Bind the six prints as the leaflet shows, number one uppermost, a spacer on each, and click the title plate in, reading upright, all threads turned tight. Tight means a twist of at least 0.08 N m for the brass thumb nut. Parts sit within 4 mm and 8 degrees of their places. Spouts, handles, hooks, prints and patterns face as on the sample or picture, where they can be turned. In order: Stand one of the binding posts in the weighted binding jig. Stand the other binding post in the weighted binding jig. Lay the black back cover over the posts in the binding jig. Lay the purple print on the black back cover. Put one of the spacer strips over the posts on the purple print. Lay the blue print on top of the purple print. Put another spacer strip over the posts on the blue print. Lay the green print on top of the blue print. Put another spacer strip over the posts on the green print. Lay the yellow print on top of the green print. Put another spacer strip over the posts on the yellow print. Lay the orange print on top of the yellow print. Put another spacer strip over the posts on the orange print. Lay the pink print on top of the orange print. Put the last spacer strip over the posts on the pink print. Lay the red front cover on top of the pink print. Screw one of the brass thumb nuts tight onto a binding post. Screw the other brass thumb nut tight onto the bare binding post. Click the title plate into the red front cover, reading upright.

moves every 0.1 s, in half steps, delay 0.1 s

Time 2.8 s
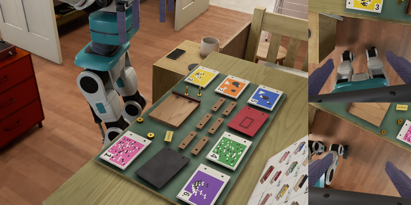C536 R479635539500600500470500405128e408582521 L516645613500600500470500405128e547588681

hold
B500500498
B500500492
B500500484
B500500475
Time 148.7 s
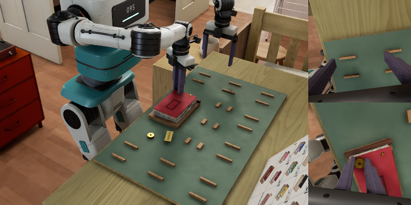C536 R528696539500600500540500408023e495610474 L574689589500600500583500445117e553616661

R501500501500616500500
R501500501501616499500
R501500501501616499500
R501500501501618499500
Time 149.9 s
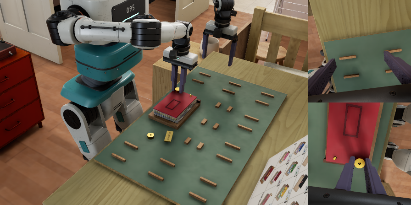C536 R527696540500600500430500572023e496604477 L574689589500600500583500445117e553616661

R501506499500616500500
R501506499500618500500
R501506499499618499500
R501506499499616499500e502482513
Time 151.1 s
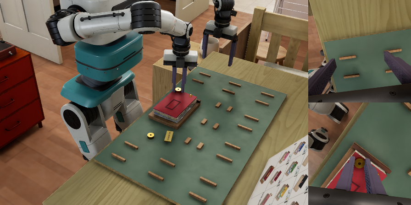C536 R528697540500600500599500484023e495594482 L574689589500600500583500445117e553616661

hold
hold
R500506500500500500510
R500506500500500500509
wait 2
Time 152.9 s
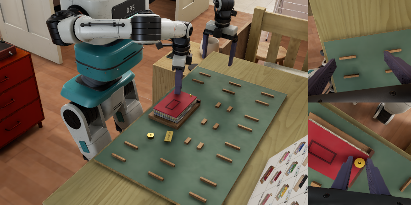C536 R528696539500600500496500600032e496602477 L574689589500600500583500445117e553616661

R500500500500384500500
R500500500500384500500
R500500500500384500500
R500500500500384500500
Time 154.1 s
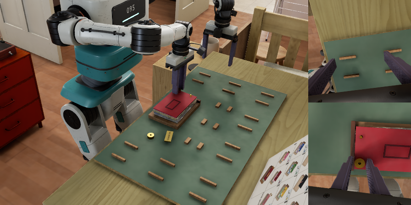C536 R528696539500600500456500410032e495608475 L574689589500600500583500445117e553616661

R500502500500384500500
R500502500500384500500
R500500500500384500500
R500500500500384500500e500500500
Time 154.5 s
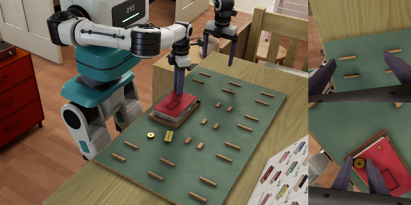C536 R528697539500600500541500409032e495611474 L574689589500600500583500445117e553616661

R500500500500408500481
R500500500500450500500
R500500500500508500500
R500500500500568500500
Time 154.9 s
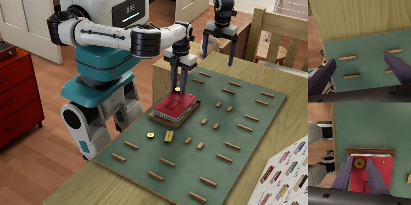C536 R528697539500600500572500430024e495610474 L574689589500600500583500445117e553616661

R500500500500604500500
R500500500500616500500
R500500500500616500500
R501500501500616500500e500488503
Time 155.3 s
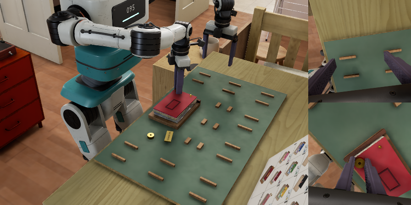C536 R527697539500600500497500400023e495610474 L574689589500600500583500445117e553616661

R501500501500618500500
R501500501500618500500
R501500501500616500500
R503500500501616499500
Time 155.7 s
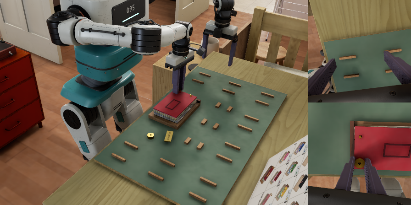C536 R527697539499600499427499431023e496608475 L574689589500600500583500445117e553616661

R503500500501616499500
R503500500500618497500e499486501
R501500501499618499500
R503500500499616499500
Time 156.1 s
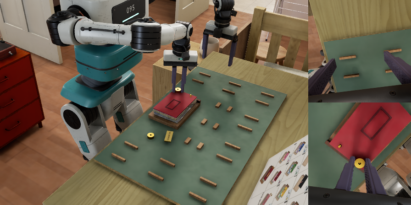C536 R527697540499600499403499524023e496606476 L574689589500600500583500445117e553616661

R503500500501616499500
R501502499500618497500
R501504499500618497500e500484506
R501506499499616499500
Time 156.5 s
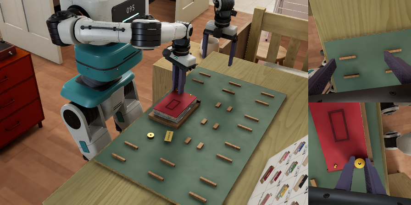C536 R527697540500600500458500591023e496604477 L574688589500600500583500445117e553616661

R501506499500616500500
R501506499500616500500
R501506499499618499500
R501506499499618499500
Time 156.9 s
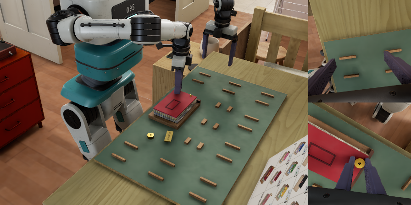C536 R527697540500600500544500590023e496601478 L574689589500600500583500445117e553616661

R501506499499616499500e501482511
R501506499500616500500
R501506499500616500500
R501506499500618500500
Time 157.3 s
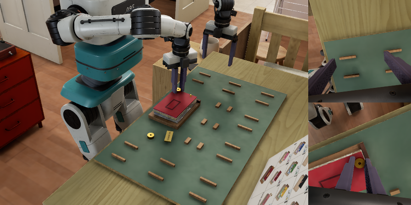C536 R528697540500600500594500534023e495598479 L574689589500600500583500445117e553616661

R500506500500592500500
R500506500500542500500
R500506500500510500500
hold
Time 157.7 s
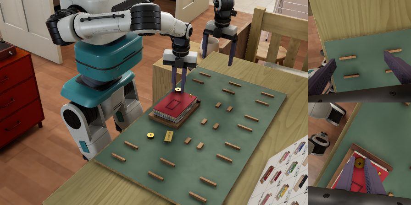C536 R528697540500600500598500482023e495596481 L574689589500600500583500445117e553616661

hold
R500506500500498500510
R500506500500498500509
hold
hold
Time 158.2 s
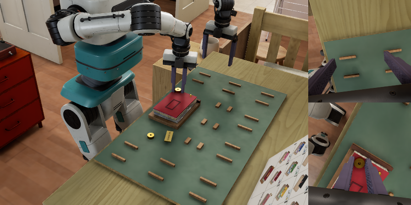C536 R528697539500600500598500482032e496596481 L574689589500600500583500445117e553616661

R500498500500474500500
R500494500500428500500
R500494500500398500500
R500498500500390500500
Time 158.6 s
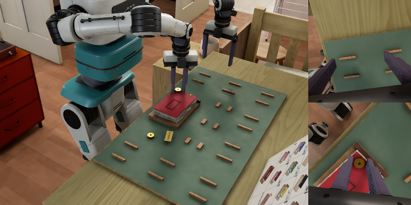C536 R528697540500600500596500528032e496598479 L574689589500600500583500445117e553616661

R500500500500388500500
R501500499500386500500e500510494
R500500500500386500500
R500500500500388500500
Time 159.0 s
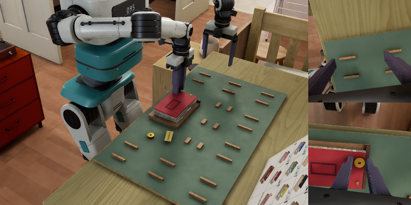C536 R528697539500600500542500591032e496601478 L574689589500600500583500445117e553616661

R500500500500388500500
R500500500500388500500
R500500500500388500500
R500500500500388500500
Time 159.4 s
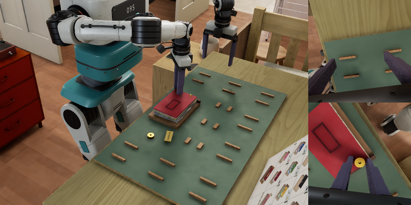C536 R528696540500600500459500591032e496604477 L574689589500600500583500445117e553616661

R500500500500388500500
R500500500500386500500e500508497
R500500500500410500481
R500500500501450501500
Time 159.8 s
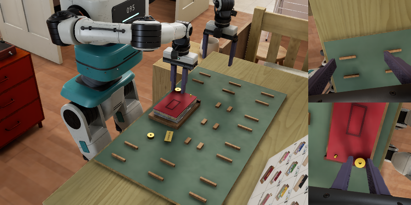C536 R528696540500600500406500535032e496606476 L574689589500600500583500445117e553616661

R499502499501506501500
R500502500500568500500
R500500500499604499500e500484506
R500500500500612500500
